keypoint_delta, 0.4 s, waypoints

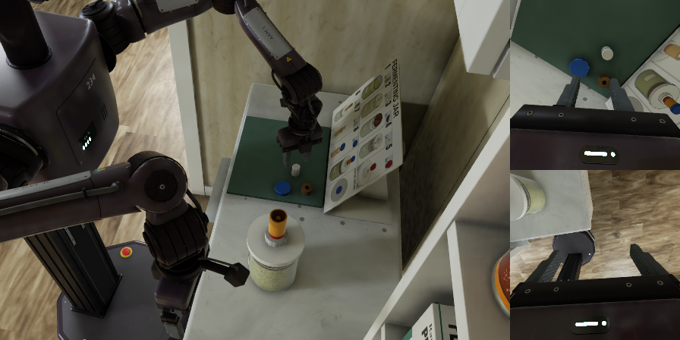R -92 728 307, 0 100 0, -24 0 -97, 110. L 137 975 813, -1 100 0, 94 1 35, 47. Base. Camera 1095, 2 78 62, 100 -2 0

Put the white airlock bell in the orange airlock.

R500500500500501500500501500 L510540539500500500500501500 B500500500
